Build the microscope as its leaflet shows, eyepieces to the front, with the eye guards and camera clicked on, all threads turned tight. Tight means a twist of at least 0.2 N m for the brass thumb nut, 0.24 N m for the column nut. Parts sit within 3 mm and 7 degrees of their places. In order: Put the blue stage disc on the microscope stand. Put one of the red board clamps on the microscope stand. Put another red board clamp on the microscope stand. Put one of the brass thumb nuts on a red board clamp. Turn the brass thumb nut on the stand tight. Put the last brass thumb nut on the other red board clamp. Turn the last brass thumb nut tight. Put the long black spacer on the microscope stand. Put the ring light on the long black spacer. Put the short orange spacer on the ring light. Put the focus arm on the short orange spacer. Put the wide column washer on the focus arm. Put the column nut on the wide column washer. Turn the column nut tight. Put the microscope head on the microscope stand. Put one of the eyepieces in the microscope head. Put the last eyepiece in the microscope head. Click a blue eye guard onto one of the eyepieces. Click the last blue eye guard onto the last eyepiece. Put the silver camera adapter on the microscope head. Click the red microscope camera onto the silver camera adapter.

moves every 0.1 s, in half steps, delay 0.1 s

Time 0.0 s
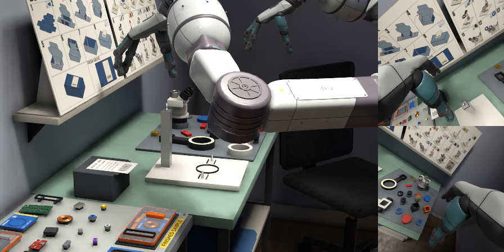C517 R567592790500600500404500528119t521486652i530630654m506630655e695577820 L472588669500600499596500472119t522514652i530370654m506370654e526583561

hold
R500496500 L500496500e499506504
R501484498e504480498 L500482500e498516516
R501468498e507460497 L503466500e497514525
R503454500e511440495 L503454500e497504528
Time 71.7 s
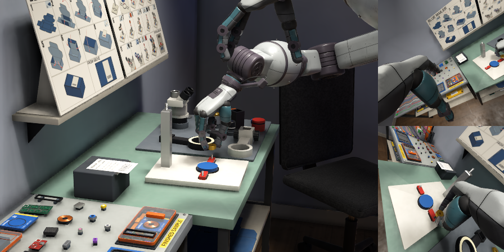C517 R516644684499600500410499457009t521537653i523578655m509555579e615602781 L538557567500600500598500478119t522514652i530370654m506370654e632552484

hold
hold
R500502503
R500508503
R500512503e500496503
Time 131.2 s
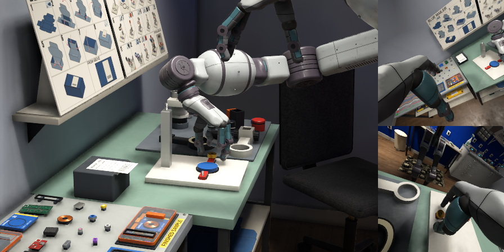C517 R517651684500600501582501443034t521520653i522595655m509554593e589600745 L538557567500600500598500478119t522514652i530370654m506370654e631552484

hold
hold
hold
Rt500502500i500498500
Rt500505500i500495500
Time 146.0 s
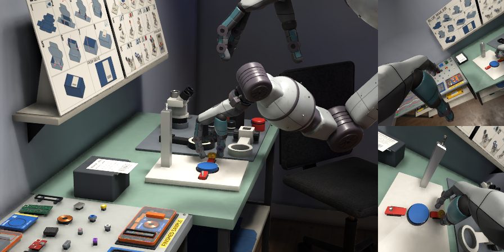C517 R517651683500600499418501557003t504543654i540578655m509555592e621647731 L538557567500600500598500478119t522514652i530370654m506370654e632552484

Rt508511499i495492498
Rt508508500i496496500
Rt508507500i497499500
Rt509506499i496499499
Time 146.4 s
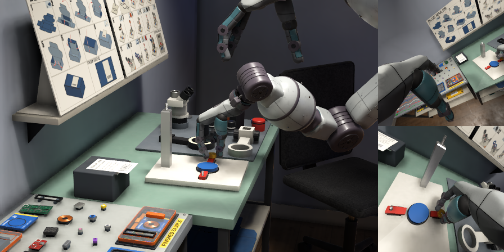C517 R517651683500600499418501557000t506545654i536571654m509555592e621647731 L538557567500600500598500478119t522514652i530370654m506370654e632552484

Rt511506498i496499498
Rt512506498i495499499
Rt512507498i494498499
Rt511507498i493497499
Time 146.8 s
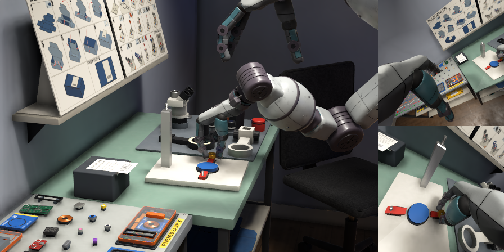C517 R517651683500600499418501557003t512542654i532576654m509555592e621647731 L538557567500600500598500478119t522514652i530370654m506370654e632552484

Rt509508497i494496498
Rt508509497
Rt502499499i498503500
Rt500496500i499505500
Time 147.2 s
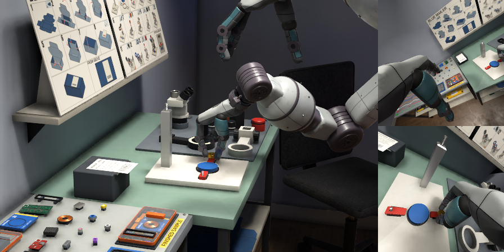C517 R517651683500600499418500557006t521541654i524580654m509555592e621647731 L537557567500600500598500478119t522514652i530370654m506370654e632552484

Rt499496500i501505500
Rt493498500i506502500
Rt487502500i512498500
Rt484507500i515493500
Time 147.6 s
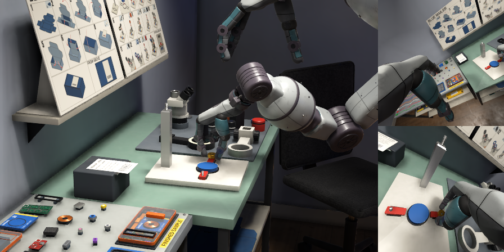C517 R517651683500600499418500557012t520537654i525585655m509555592e621647731 L538557567500600500598500478119t522514652i530370654m506370654e632552484

Rt488509500i511492500
Rt496509499i504492499
Rt504510499i498492499
Rt508511499i495491498
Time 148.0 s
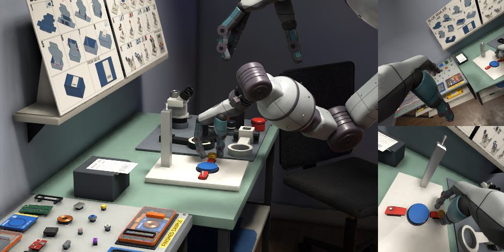C517 R517651683500600499418501557001t503544654i540576655m509555592e621647731 L538557567500600500598500478119t522514652i530370654m506370654e632552484

Rt509508500i496495499
R497500500t509506500i497498500
Rt509506499i496499499
Rt510506499i496499499
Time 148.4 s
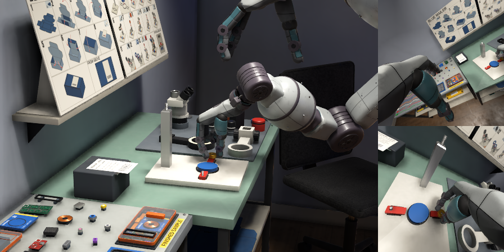C517 R517651683500600499418501557000t506545654i536572654m509555592e621647731 L538557567500600500598500478119t522514652i530370654m506370654e632552484

Rt511506498i495499499
Rt512506498i494498499
Rt512507498i494497499
Rt511508497i494496498
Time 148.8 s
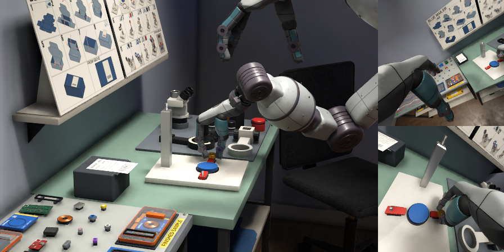C517 R517651683500600499418501557004t513542654i531576655m509555593e621647731 L538557567500600500598500478119t522514652i530370654m506370654e632552484

Rt509509497
Rt504500499i496503500
Rt502497500i498505500
Rt500496500i499506500
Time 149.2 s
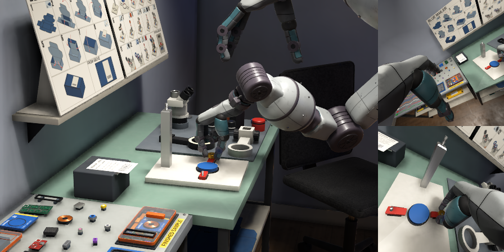C517 R517651683500600499418500557006t521540653i524580655m509555593e621647731 L537557567500600500598500478119t522514652i530370654m506370654e632552484

Rt496497500i503503500
Rt490501500i510500500
Rt485505500i515495500
Rt486509500i514492500
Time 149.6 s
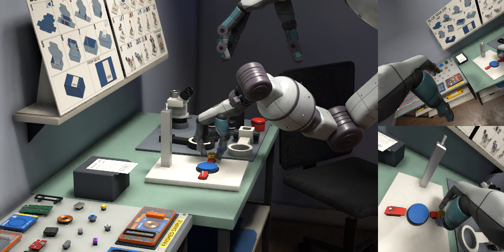C517 R517651683500600499418500557012t517537654i528584655m509555593e621647731 L538557567500600500598500478119t522514652i530370654m506370654e632552484

Rt493509500i507492500
Rt501509499i500492499
Rt507510499i495491498
Rt508511499i495492498
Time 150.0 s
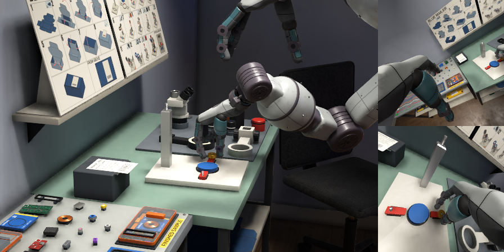C517 R517651683500600499418501557001t504544654i540575655m509556592e621647731 L538557567500600500598500478119t522514652i530370654m506370654e632552484

Rt508507499i496497499
Rt508506499
Rt509506499i496499499
R497500500t511505499i495500499
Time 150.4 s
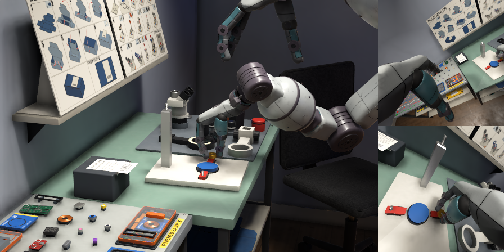C517 R517651683500600499418501557000t506545654i536571654m509555593e621647731 L538557567500600500598500478119t522514652i530370654m506370654e632552484

Rt512506498i494500499
Rt513506498i494499499
Rt512507498i494498499
Rt509508498i495497499
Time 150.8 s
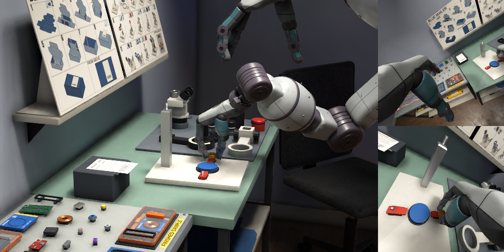C517 R517651682500600499418501557003t515542654i529576654m509555593e621647731 L538557567500600500598500479119t522514652i530370654m506370654e632552484

Rt506507498
Rt501496500i497506501
Rt498492500i498509501
Rt496492500i500508500
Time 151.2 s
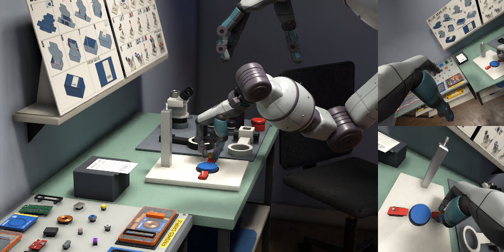C517 R516651682500600499417501556002t524544653i525578654m509555593e621647731 L537557567501600500598499479119t522514652i530370654m506370654e632552484

Rt491498500i507502500
Rt486503500i513497500
Rt484508500i514493500
Rt489509500i509492500
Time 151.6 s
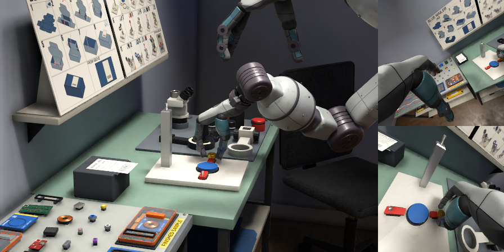C517 R517651683500600499418500557011t514537653i531584655m509555593e621647731 L538557567500600500598500478119t522514652i530370654m506370654e631552484

Rt498509500i503492500
Rt505510500i497491499
Rt508511499i495491498
Rt509509499i496495498
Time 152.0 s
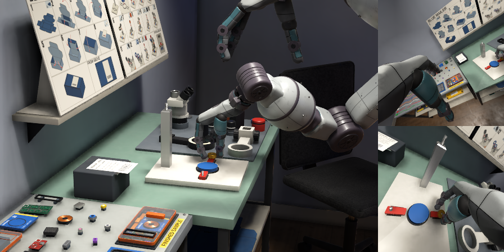C517 R517651683500600499418501557000t504544654i539573655m509556592e621647731 L538557567500600500598500478119t522514652i530370654m506370654e632552484

Rt508508499i497499499
Rt509506499i497499499
Rt510506498i496499499
Rt511506498i495499499
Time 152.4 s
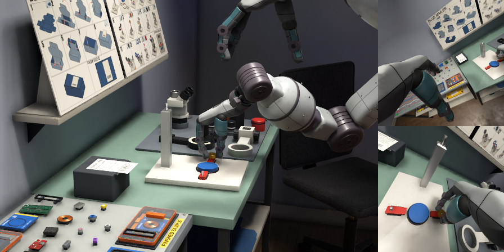C517 R517651683500600499418501557000t508544654i535572654m509555593e621647731 L538557567500600500598500478119t522514652i530370654m506370654e632552484

Rt511506498i494499499
Rt511507498i493499499
Rt510508498i494498499
Rt507507498i496497499
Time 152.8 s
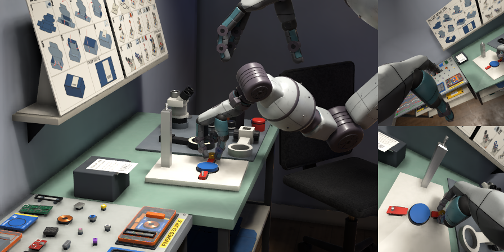C517 R517651682500600499418501557002t518542654i528575654m509555593e621647731 L538557567500600500598500479119t522514652i530370654m506370654e632552484

Rt502497500i497505501
Rt499493500i498508501
Rt497492500i498508500
Rt493497500i504504500
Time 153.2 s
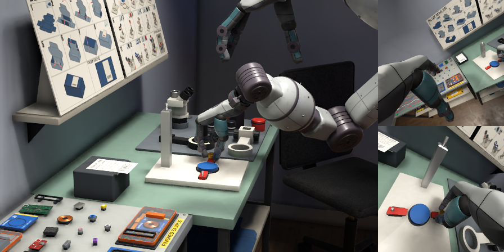C517 R517651683500600499418500557008t523540654i524581655m509555593e621647731 L537557567500600500598500478119t522514652i530370654m506370654e631552484

Rt488502500i511499500
Rt484507500i515494500
Rt486509500i512492500
Rt494509499i505492499
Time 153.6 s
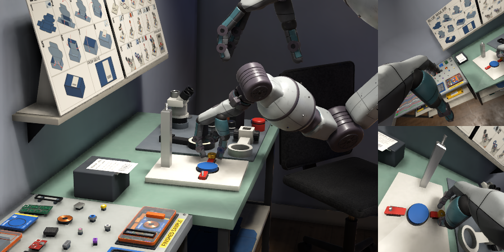C517 R517651683500600499418500557009t510539654i535582655m509555593e621647731 L537557567500600500598500478119t522514652i530370654m506370654e632552484

Rt503509499i499492499
Rt508510499i495491498
Rt509508500
Rt509507500i497497500
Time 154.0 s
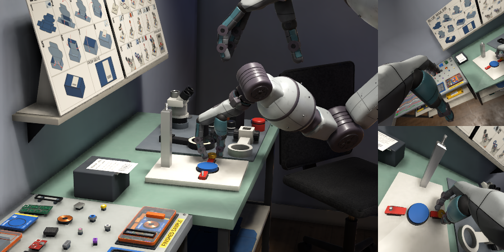C517 R517651683500600499418501557000t505545653i538572654m509555593e621647731 L538557567500600500598500478119t522514652i530370654m506370654e632552484

Rt509506499i497498499
Rt510506499i496499499
Rt511506498i495499498
Rt511506498i494499499
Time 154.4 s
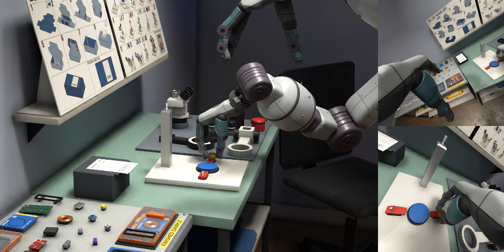C517 R517651683500600499418501557000t509543654i534573654m509555593e621647731 L538557567500600500598500478119t522514652i530370654m506370654e632552484

Rt512507498i494499499
Rt512507498i494498499
Rt508507498i495497499
Rt503498500i496505501
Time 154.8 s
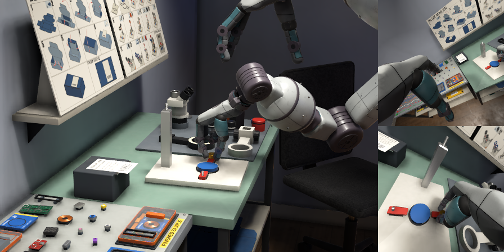C517 R517651682500600499418501557002t521543654i527576654m509555593e621647731 L537557566500600500598500479119t522514652i530370654m506370654e632552484

Rt499495500i497507501
Rt498493500i498508500
Rt496496500i502504500
Rt491500500i509501500
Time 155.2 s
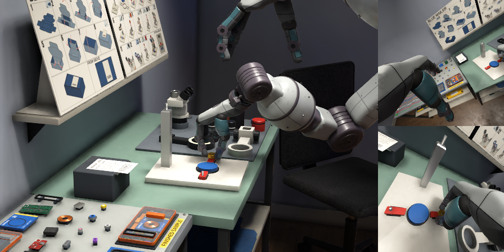C517 R517651683500600499418500557011t522538653i523584655m509555593e621647731 L538557567500600500598500478119t522514652i530370654m506370654e631552484

Rt485504500i514496500
Rt485508500i514492500
Rt491509500i508492500
Rt499509499i501492499
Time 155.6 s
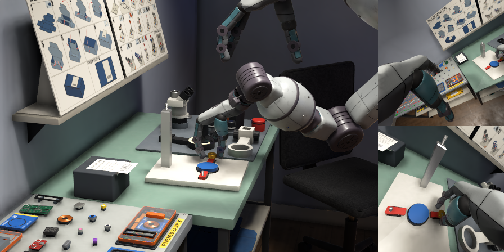C517 R517651683500600499418500557005t505541654i539579655m509555593e621647731 L537557567500600500598500478119t522514652i530370654m506370654e632552484

Rt506510499i496491498
Rt508511499i495491498
Rt508508499i496496499
Rt508507499i497499499
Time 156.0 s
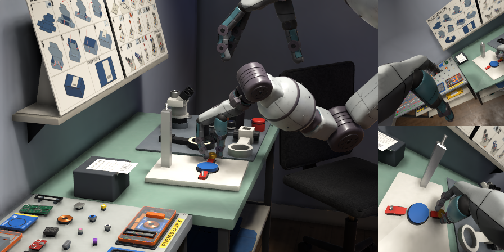C517 R517651683500600499418501557000t506545654i537570654m509555592e621647731 L538557567500600500598500478119t522514652i530370654m506370654e632552484

Rt509506499i496499499
Rt511506499i496500499
Rt512506498i495500499
Rt512506498i494499499
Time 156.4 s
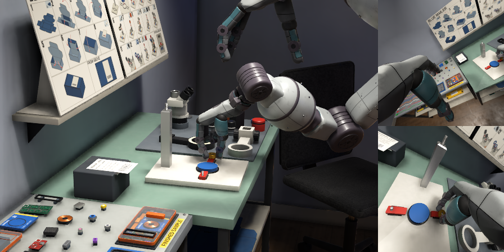C517 R517651682500600499418501557001t510543654i533574654m509555593e621647731 L538557567500600500598500478119t522514652i530370654m506370654e632552484

Rt512507498i494498499
Rt509508498i494497499
Rt506507498
Rt501497500i497506501
